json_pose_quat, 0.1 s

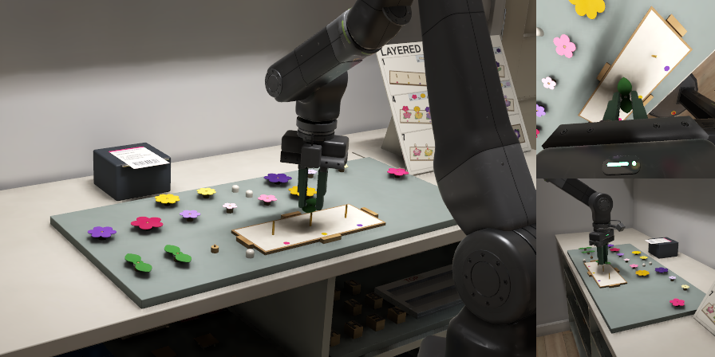R 401 -342 70, 0 0 -100, -100 -5 0, 19. Base. Camera 119 992 597, 25 -91 -34, -96 -28 5
{"arm": {"position": [0.401, -0.342, 0.070], "rotation": [0.001, 0.726, -0.688, -0.002], "gripper": 0.019}, "base": [0.000, 0.000, 0.000]}

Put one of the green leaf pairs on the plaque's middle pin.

{"arm": {"position": [0.400, -0.344, 0.068], "rotation": [0.000, 0.717, -0.697, -0.003], "gripper": 0.016}}
